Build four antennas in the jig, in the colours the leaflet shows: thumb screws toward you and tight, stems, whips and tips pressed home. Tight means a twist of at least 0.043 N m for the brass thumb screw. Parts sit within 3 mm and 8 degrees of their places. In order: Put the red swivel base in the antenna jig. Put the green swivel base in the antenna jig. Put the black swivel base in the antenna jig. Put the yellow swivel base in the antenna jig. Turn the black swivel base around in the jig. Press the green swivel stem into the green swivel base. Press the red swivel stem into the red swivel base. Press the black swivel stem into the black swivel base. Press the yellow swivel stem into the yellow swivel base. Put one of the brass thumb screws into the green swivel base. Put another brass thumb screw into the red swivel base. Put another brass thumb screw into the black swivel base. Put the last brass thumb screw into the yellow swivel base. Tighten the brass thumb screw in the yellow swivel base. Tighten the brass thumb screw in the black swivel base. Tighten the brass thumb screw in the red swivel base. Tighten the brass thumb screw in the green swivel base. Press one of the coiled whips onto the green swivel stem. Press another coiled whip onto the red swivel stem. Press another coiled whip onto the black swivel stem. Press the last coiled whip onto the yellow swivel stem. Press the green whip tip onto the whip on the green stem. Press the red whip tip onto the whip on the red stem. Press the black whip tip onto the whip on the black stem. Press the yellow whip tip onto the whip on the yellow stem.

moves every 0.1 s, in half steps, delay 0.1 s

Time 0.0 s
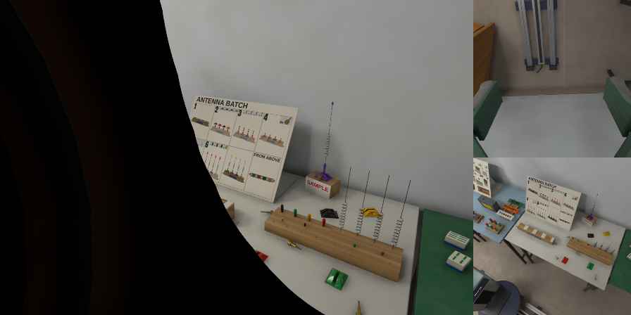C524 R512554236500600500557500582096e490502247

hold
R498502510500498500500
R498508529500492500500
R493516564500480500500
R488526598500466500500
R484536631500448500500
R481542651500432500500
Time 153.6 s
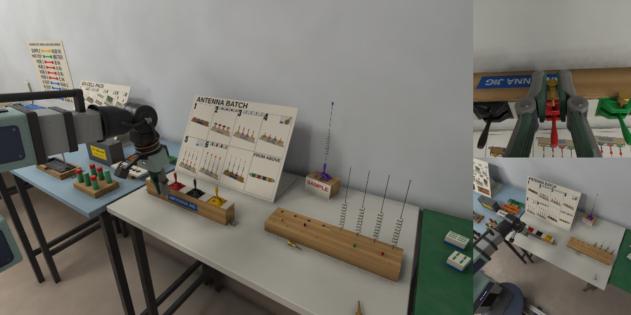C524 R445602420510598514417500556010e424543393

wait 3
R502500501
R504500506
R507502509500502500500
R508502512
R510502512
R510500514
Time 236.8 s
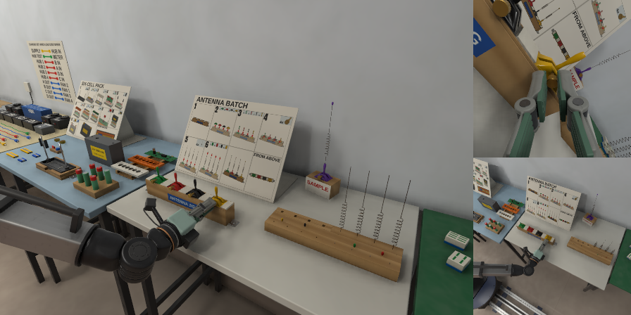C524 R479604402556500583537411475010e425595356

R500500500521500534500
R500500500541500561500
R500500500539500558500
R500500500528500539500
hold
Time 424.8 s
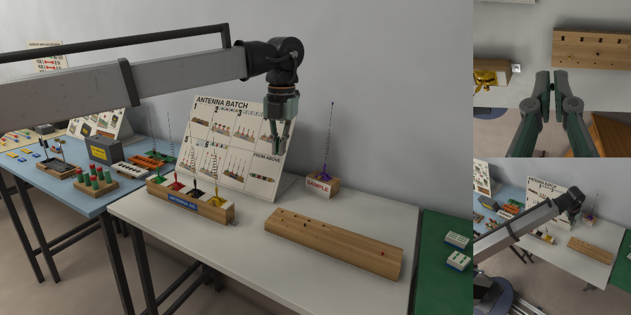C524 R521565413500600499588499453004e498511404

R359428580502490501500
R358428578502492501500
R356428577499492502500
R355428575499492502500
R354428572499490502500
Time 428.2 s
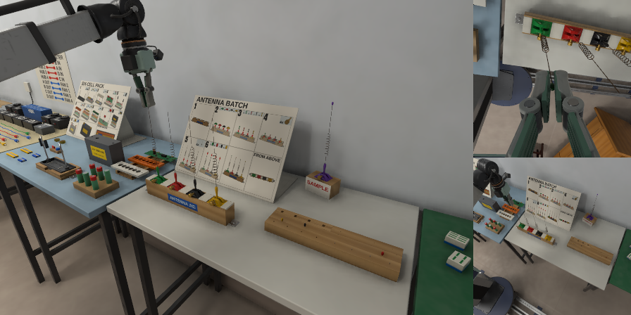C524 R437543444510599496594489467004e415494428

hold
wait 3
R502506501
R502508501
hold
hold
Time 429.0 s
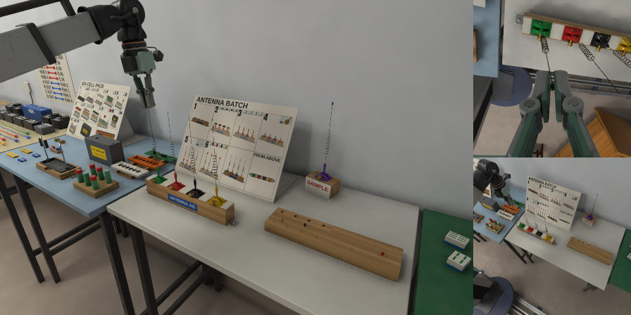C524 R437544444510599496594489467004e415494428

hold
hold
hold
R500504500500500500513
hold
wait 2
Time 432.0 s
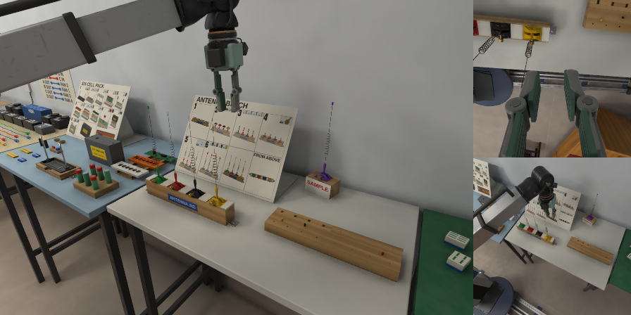C524 R497540409505600498590494457024e473490399

R634580421502508501500
R635582424502508501500
R633582423501508503500
R633584423499508502500
R632584425499508502500
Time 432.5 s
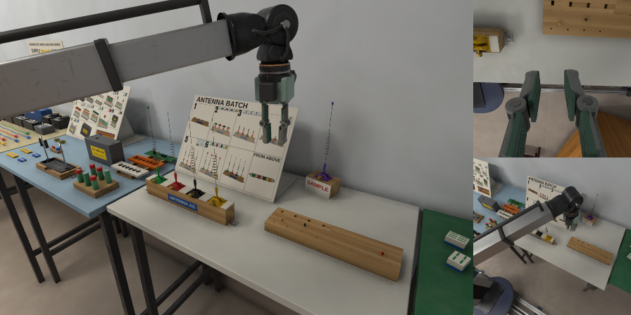C524 R523555394504600499588496452024e498503386

R632586425499508502500
R632586425501508503500
R630590426
R628592425502506501500
R625596426502506501500
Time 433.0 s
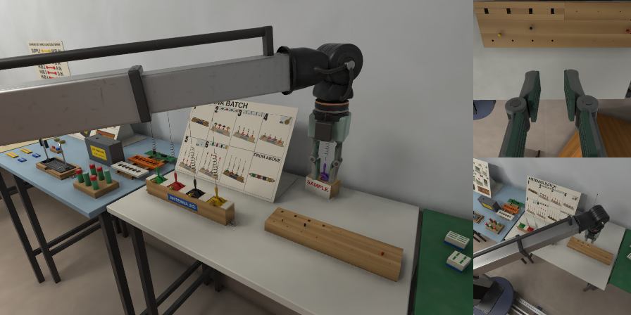C524 R551574378501600499585499447024e529520372

R622598429
R613602435499504502500
R599602444499504502500
R572588459
R544570474
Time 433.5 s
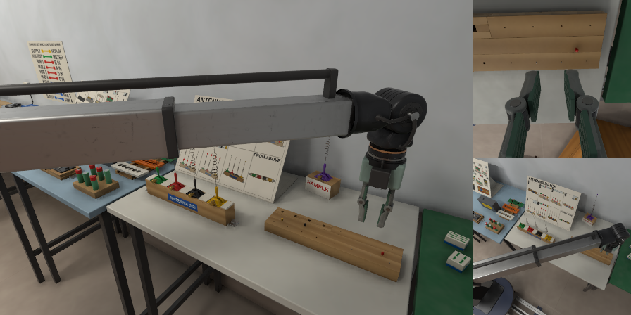C524 R574593366500600500583500445024e551537361

R520544488
hold
hold
hold
hold
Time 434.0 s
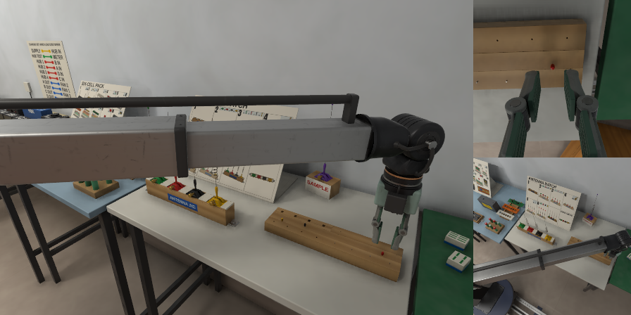C524 R577600363500600500583500444024e553542360

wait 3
R500512500500500500492
R500524500
R500534500
R500536500
R500532500
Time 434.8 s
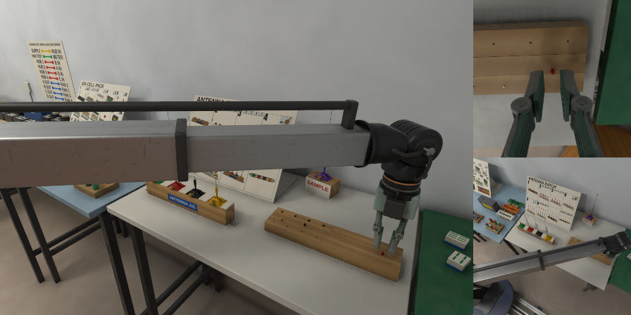C524 R577604363500600500583500444016e553545360

R500530500
R500522500
hold
hold
hold
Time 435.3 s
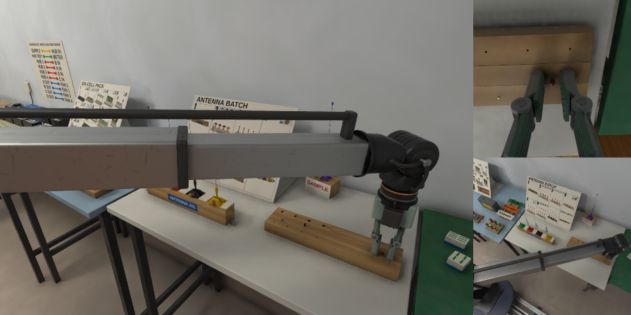C524 R577608363500600500583500444016e553550360

R500500500500500500484
hold
hold
hold
hold
hold
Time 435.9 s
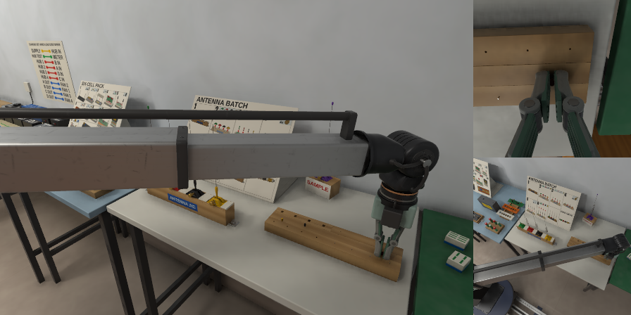C524 R577608363500600500583500444004e553550360

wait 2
R500482500
R495462502
R479432511
R456408524
R426392542
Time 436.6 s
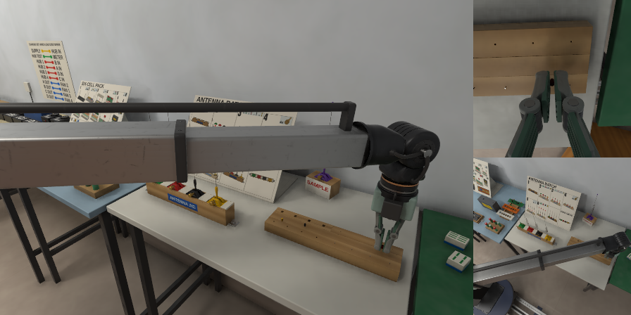C524 R576602364500600500583500444004e552546360

R401384556
R383388564
R375390567
R369396571
R367398573
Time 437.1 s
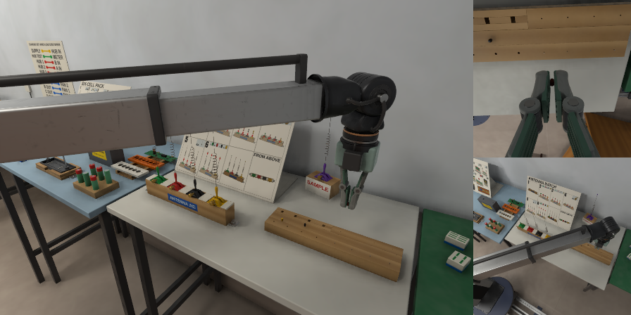C524 R554579376500600500583499444004e529523371

R366400574
R364404574
R363404576
R361408575
R361408577
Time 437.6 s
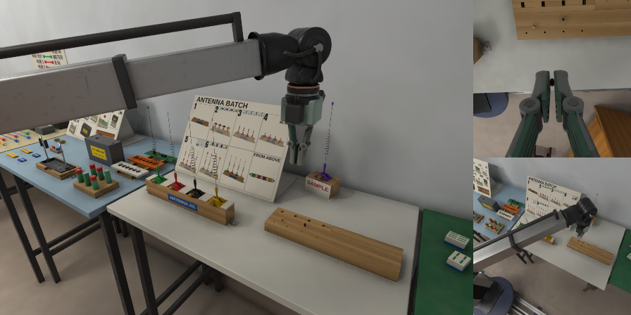C524 R528560391500600499583499444004e504507383

R361410577
R361412577
R358412578
R358416578
R356420579
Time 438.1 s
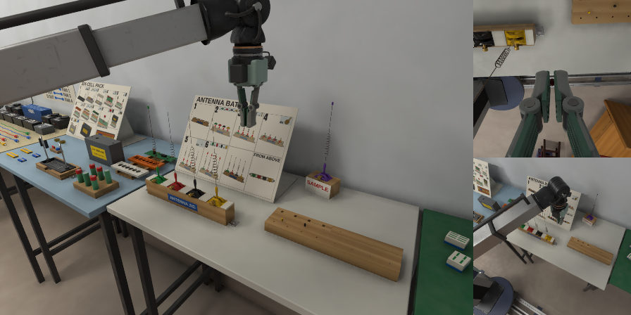C524 R501542405500600499583499444004e478492396

R354424578
R353430580
R350440583
R348454582
R356482579
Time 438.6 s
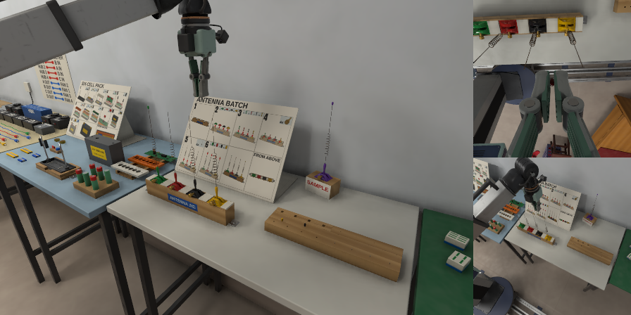C524 R472529421500600499583499444004e452481409

R367510571
R402542554502500501500
R434562537
R465566519
R484560509
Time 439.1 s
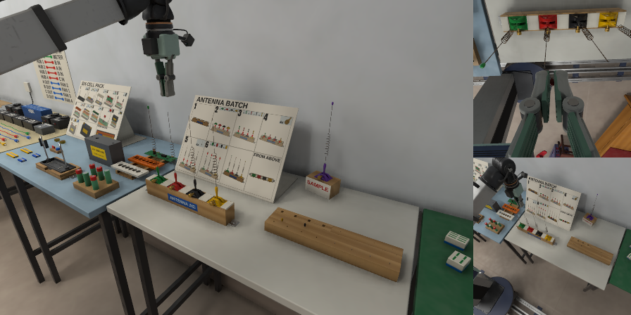C524 R453536431500600500583500444004e435487416

R494538504
R497522501
hold
hold
hold
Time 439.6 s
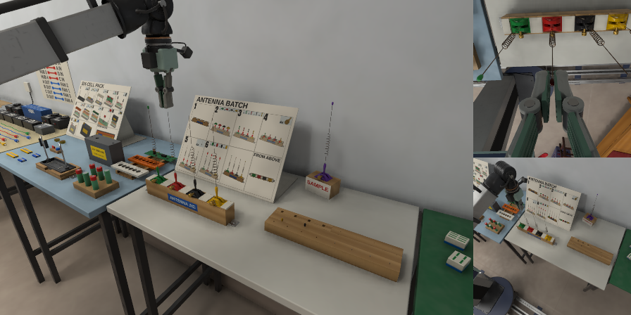C524 R452541432500600500583500444004e434491416

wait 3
R500502500
R502504501
R502508501
R502508501
R500508500
R500508500
R500508500
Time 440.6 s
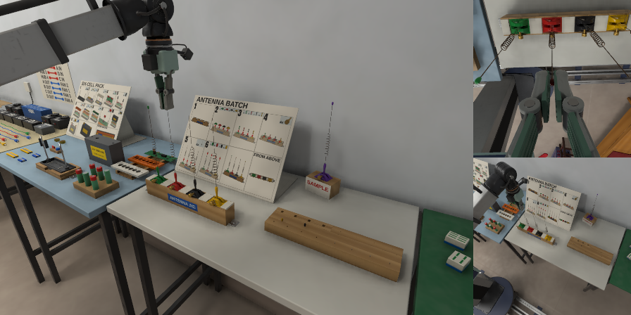C524 R453542432500600500583500444004e434492416

R500508500
R500510500
R500510500
hold
hold
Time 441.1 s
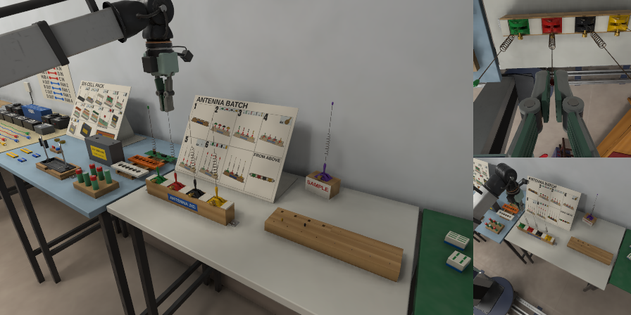C524 R453543432500600500583500444004e434493416

hold
hold
hold
R500502500500500500513
hold
hold
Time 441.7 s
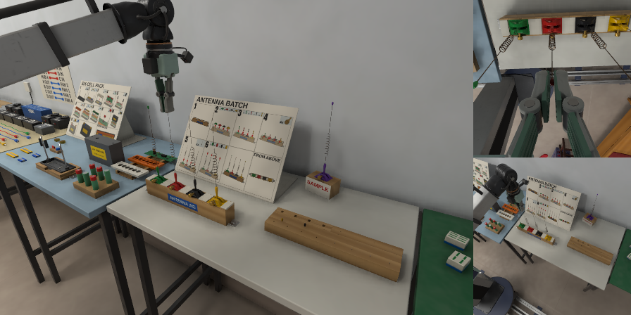C524 R453544432500600500583500444005e434494416

hold
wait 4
R500482500
R504462501500500500505
R514440503
R533432504
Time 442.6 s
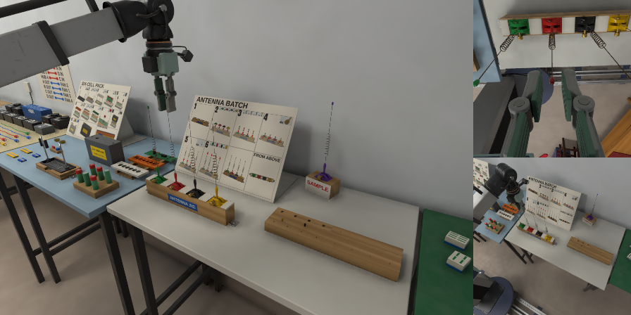C524 R453542432500600500583500444019e434492416

R565450508
R598484512
R630524508
R649556498
R654576480
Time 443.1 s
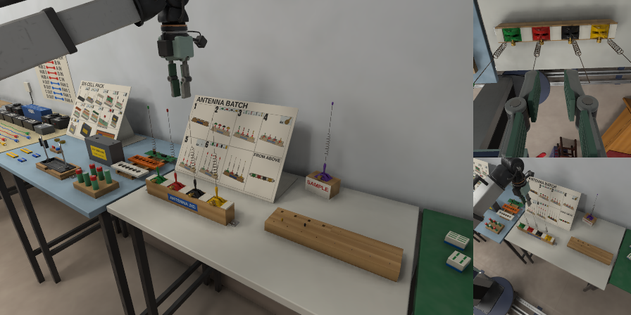C524 R465535433500600500583500444024e447486419

R655586466
R651592454
R648594446
R644594438
R642594433
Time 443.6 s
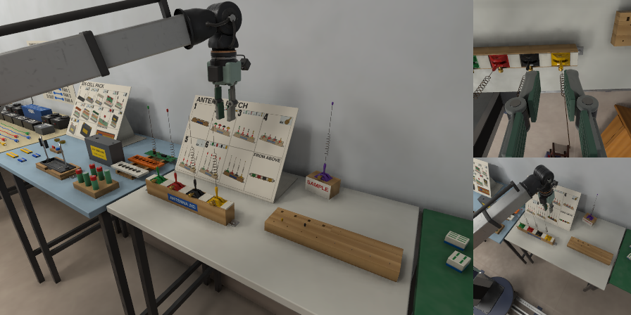C524 R495551427500600500583500444024e474499415

R640594428
R637594423
R632594414
R625596405
R610596393
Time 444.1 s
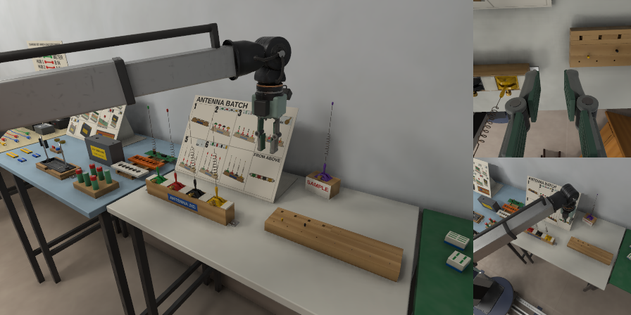C524 R522569414500600500583500444024e499515403

R592600384
R568608391
R548616409
R528608440
R515586467
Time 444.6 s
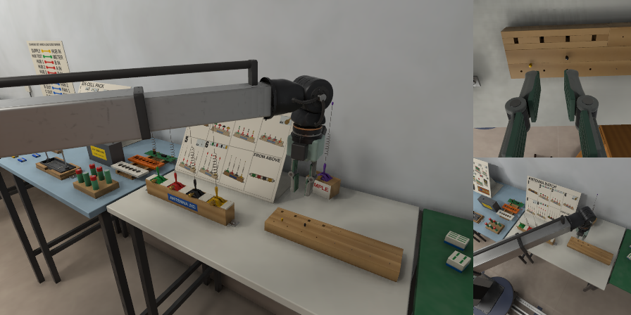C524 R540591392500600500583500444024e517536384

R506554485
hold
hold
hold
hold
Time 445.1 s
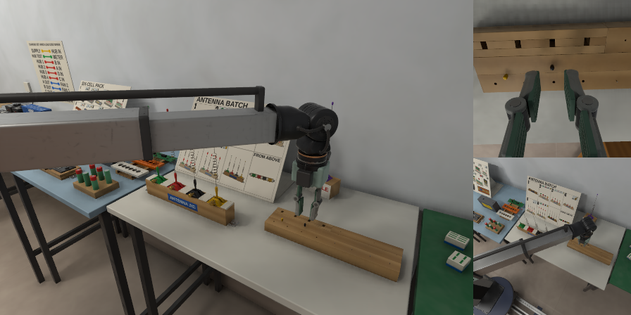C524 R541600389500600500583500444024e517542382

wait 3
R500512500500502500492
R500524500
R500534500
R500536500
R500534500
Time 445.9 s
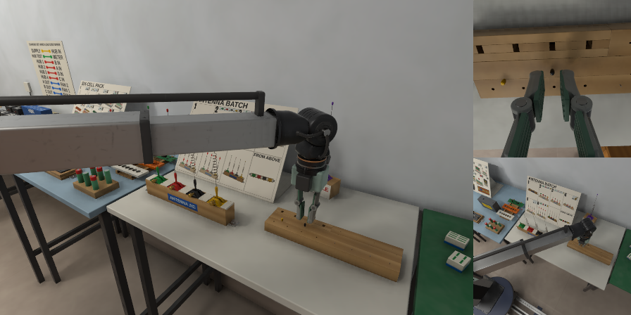C524 R541604389500600500582500443016e517546382

R500530500
R500522500
hold
hold
hold
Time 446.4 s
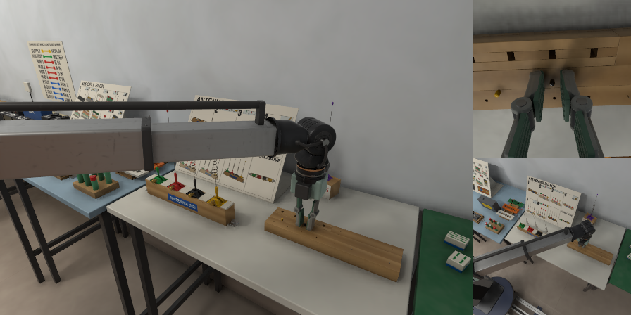C524 R541608389500600500582500443016e517549382

R500500500500500500484
hold
hold
hold
hold
hold
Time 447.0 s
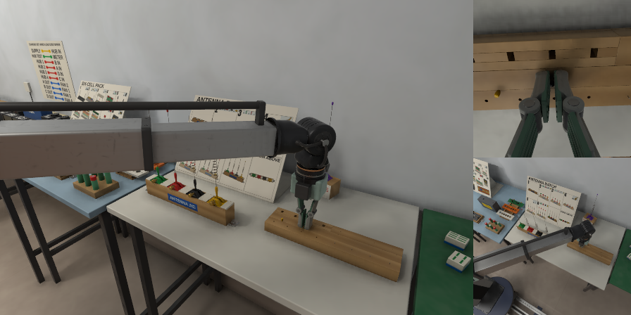C524 R541608389500600500582500443004e517549382

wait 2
R500482500
R497462501
R487430506
R472404513
R448380523
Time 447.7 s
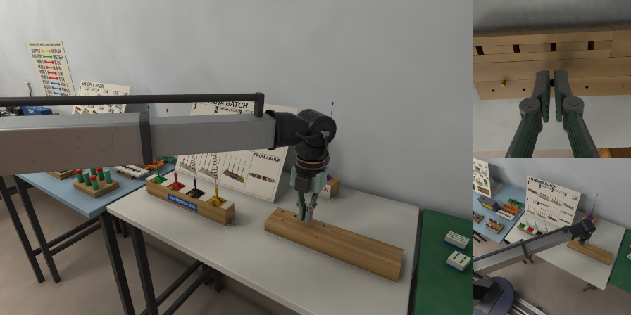C524 R540602390500600500582500443004e517545382

R428364532
R410360538
R402360543
R396364546
R394366547
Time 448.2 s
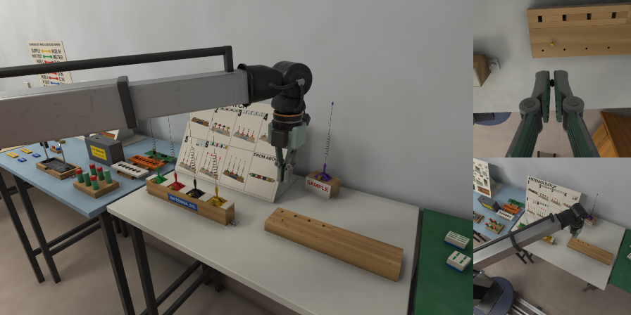C524 R524574397501600500582500443004e500519389

R389368547
R387370548
R386372550
R384374551
R381378552
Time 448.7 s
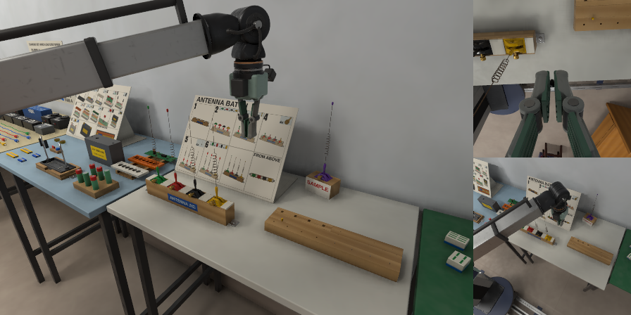C524 R502548406501600500582499443004e480497396

R376384553
R373396556
R373414556
R384454551
R402494543
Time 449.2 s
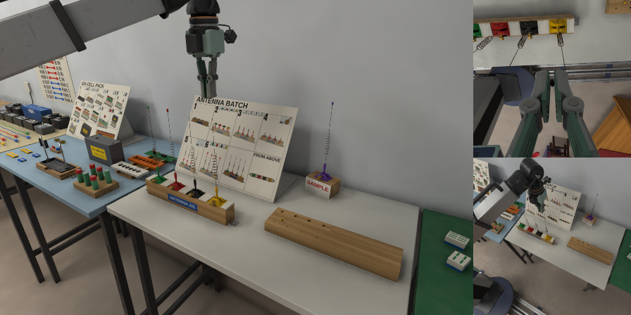C524 R478529417501600500582499443004e458481405

R430536531
R457560518
R477566508
R490558503
R497540501
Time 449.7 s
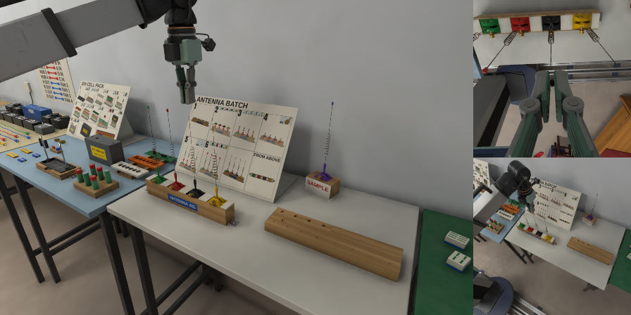C524 R469537421500600500582500443004e449487408

hold
hold
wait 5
R500502500
R500504500
R500508500
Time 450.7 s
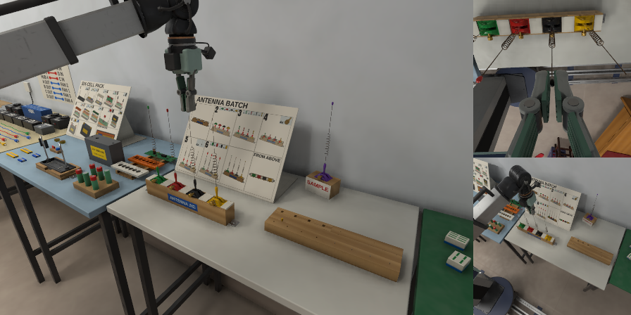C524 R469541421500600500582500443004e449491407

R500508500
R500508500
R500508500
R500508500
R500508500
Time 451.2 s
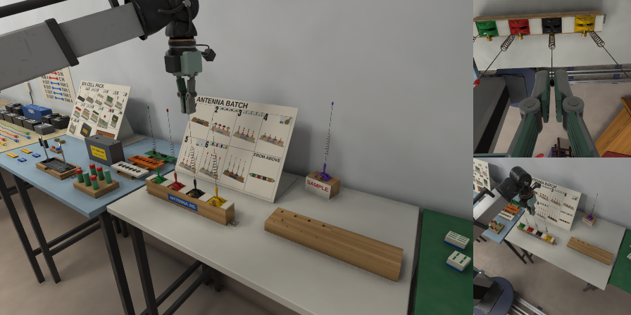C524 R469542421500600500582500443004e449492407

R500508500
R500508500
R500508500
hold
hold
